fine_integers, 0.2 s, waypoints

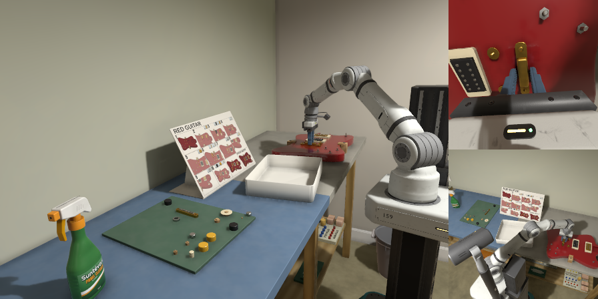R -323 -564 69, 0 0 -100, 98 18 0, 25. Base. Camera 1204 181 501, -71 -65 -26, -66 75 -5
-32299,-56368,6893,-20158,-24083,-49,2541,0,0,0

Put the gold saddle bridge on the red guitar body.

-30465,-56336,9566,-20151,-24066,-46,2541,6,0,1
